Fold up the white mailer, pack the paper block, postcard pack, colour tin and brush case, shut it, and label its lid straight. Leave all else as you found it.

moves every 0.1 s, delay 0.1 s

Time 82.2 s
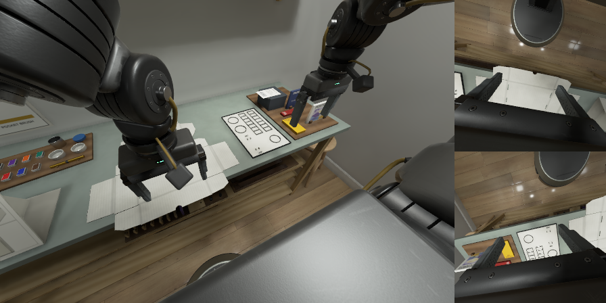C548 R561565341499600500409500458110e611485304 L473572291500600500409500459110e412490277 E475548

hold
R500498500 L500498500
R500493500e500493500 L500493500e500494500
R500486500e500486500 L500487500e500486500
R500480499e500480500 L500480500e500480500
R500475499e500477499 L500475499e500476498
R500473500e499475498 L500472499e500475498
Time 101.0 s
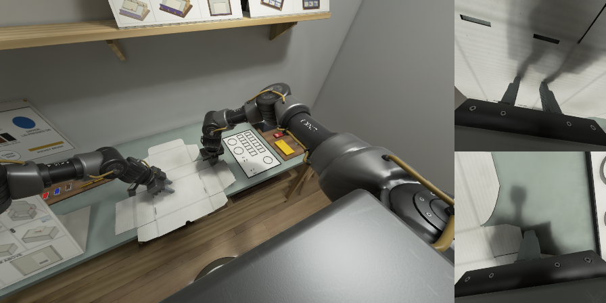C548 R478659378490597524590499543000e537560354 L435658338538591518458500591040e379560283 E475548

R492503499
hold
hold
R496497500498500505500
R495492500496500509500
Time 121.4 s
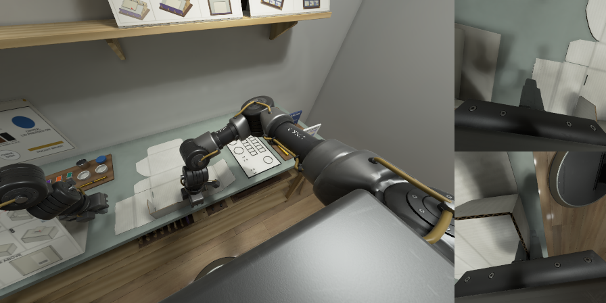C548 R461657318478598498543508410003e525568350 L380646305489597523591500542000e353545251 E475548

L499502501e498503499
Le499501500
hold
L499506502
L500514502500499500500
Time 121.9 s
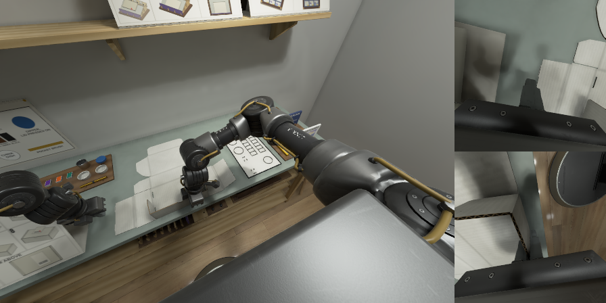C548 R461657318478598498543508410003e525568350 L378648304489597524591500542000e352548249 E475548

L501522502
L500524502
L500522502
L500517502
L502511502
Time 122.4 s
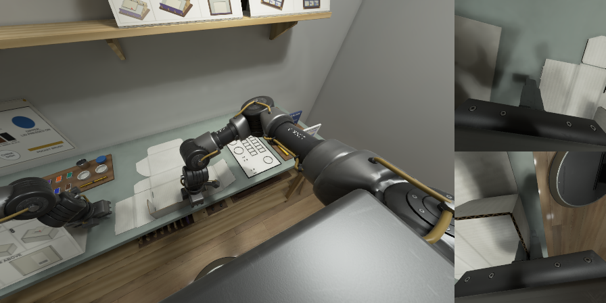C548 R461657318478598498543508410003e525568349 L378657305489597524590500543000e353554250 E475548

L504505504
L507503505
L509503507
L509503506
L506503505
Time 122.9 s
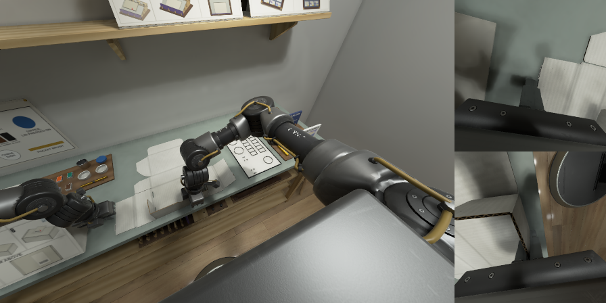C548 R461657319478598498543508410003e525568350 L380659306488596524590501543000e354556253 E475548

hold
hold
hold
L501501503
L502497504502500495500
L502491504504500491500
